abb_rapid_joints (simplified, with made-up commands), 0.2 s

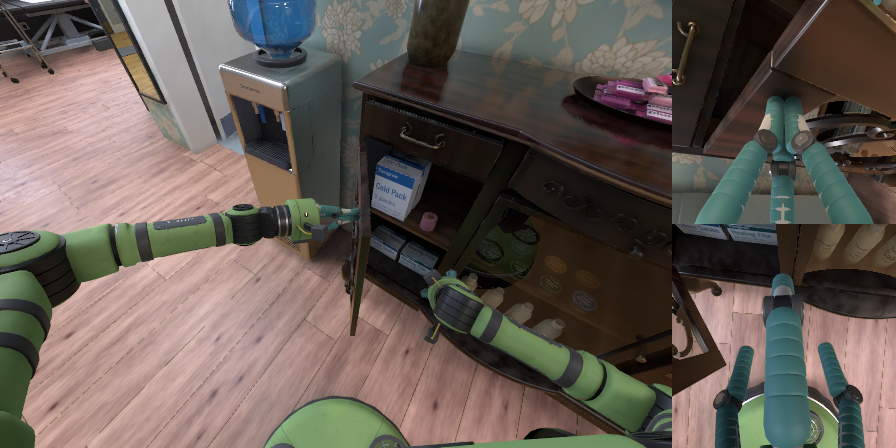R joints 7 50 -43 124 2 -86 55, 422 -296 688, 53 -32 -79, -11 -95 31, 70. L joints 74 36 -100 96 9 13 -150, 521 -69 875, 26 -94 -21, -84 -11 -53, 2. Torso joints 634. Camera 128 -5 1300, 65 -4 -76, -6 -100 0
T_ROB_R: MoveAbsJ [6.9,50.4,-42.8,124.5,2.1,-86.0,54.6], v10, fine, tool0;
T_ROB_R: g_MoveTo 69.9;
T_ROB_L: MoveAbsJ [74.1,36.1,-100.1,95.5,9.0,12.7,-150.0], v10, fine, tool0;
T_ROB_L: g_MoveTo 1.9;
Set_torso [634.2];

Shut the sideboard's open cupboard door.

T_ROB_R: MoveAbsJ [6.9,50.4,-42.7,124.5,2.1,-85.8,54.6], v10, fine, tool0;
T_ROB_L: MoveAbsJ [72.6,25.1,-98.0,91.1,8.1,5.9,-148.5], v300, fine, tool0;
T_ROB_L: g_MoveTo 0.4;
